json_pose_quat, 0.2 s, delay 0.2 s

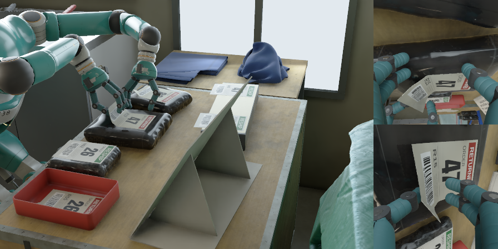R 529 -10 88, 51 0 -86, 86 0 51, 25, tips 0 -21 145, 12 21 147, -12 21 147. L 571 91 65, -2 -52 -86, 99 -14 6, 70, tips 0 44 145, 12 -43 147, -12 -42 146. Base. Camera 1160 -1232 713, -27 85 -45, 96 29 -3
{"right": {"position": [0.529, -0.010, 0.088], "rotation": [0.188, 0.682, 0.682, 0.186], "gripper": 0.025, "thumb": [0.000, -0.021, 0.145], "index": [0.012, 0.021, 0.147], "middle": [-0.012, 0.021, 0.147]}, "left": {"position": [0.571, 0.091, 0.065], "rotation": [0.197, 0.732, 0.626, -0.183], "gripper": 0.070, "thumb": [0.000, 0.044, 0.145], "index": [0.012, -0.043, 0.147], "middle": [-0.012, -0.042, 0.146]}, "base": [0.000, 0.000, 0.000]}

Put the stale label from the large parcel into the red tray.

{"right": {"position": [0.534, -0.010, 0.089], "gripper": 0.009, "thumb": [0.000, -0.013, 0.145], "index": [0.012, 0.013, 0.147], "middle": [-0.012, 0.011, 0.146]}, "left": {"position": [0.568, 0.089, 0.049], "rotation": [0.189, 0.734, 0.627, -0.180], "gripper": 0.071, "thumb": [0.000, 0.041, 0.145], "index": [0.012, -0.043, 0.146], "middle": [-0.012, -0.050, 0.147]}, "base": [0.000, 0.000, 0.001]}
